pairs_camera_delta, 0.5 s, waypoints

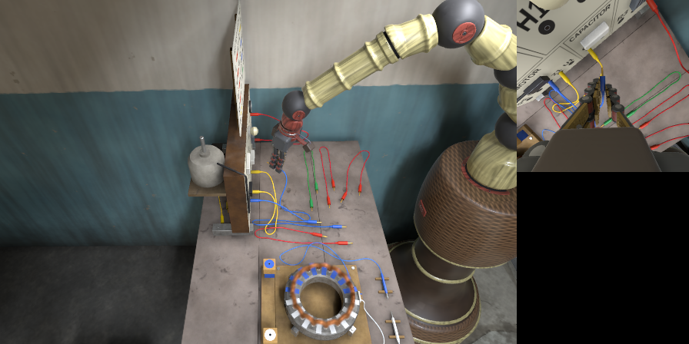R 67 -26 1187, -14 58 80, 60 -60 53, 9. Base. Camera 984, -3 -68 -73

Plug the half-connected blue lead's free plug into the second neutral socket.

position x=-7 y=+6 z=-123 rotation rx=-1.0 ry=-22.8 rz=-24.4 grip=-9 | base forward=+0 left=+0 turn_left=+0.0
